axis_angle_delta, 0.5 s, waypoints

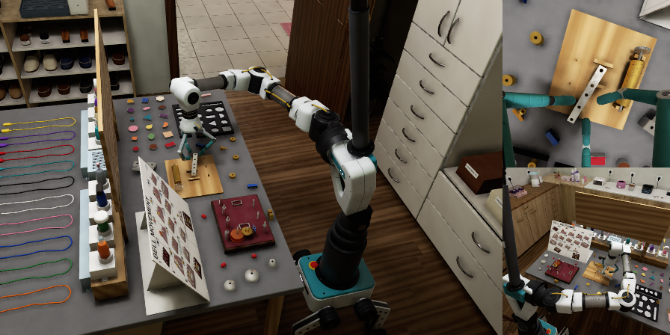R 565 -366 39, -2 12 -99, 98 -22 -4, 42, tips 0 -27 167, 23 13 167, -24 14 168. Base. Camera 758 982 1228, -23 -71 -67, -96 26 6

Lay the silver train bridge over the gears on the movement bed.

position: 0.0 0.0 -4.6; rotation: 0.11 0.11 -0.99 0.5; thumb: 0.0 0.0 0.0; index: 0.0 0.0 0.0; middle: 0.0 0.0 0.0
base: 0.0 0.0 0.0
